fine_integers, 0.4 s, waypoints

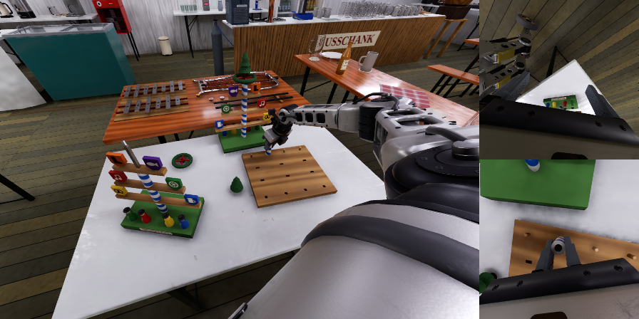R 501 -524 69, 34 -1 -94, -4 -100 0, 21. L 301 356 254, 7 -25 -97, 97 26 0, 110. Base. Head -38 45. Camera 104 -50 592, 56 -43 -71, -61 -79 0
50145,-52410,6851,30900,-552,5341,2060,30135,35562,25350,17760,23208,-2315,11000,0,0,0,-6583,7866

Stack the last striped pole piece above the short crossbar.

50130,-49308,12074,30971,221,5384,8,30121,35573,25352,17758,23206,-2314,11000,0,1,1,-6586,7866
